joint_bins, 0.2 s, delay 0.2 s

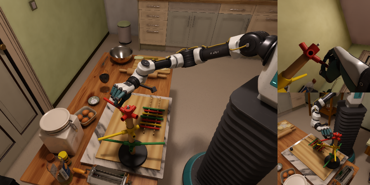R joints 13 55 91 131 -23 -82, 594 -394 1126, 83 25 -50, 41 33 85, 1, tips 18 35 106, 19 56 108, 7 45 63, -10 43 56, -22 42 51. Torso joints 432. Base. Camera 802 108 1712, -40 -61 -69, -82 58 -3

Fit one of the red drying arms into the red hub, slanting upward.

116 148 129 159 126 115 32 128 127 128 127 132 127 128 128 132 128 126 133 128 126 130 128 128 128 128
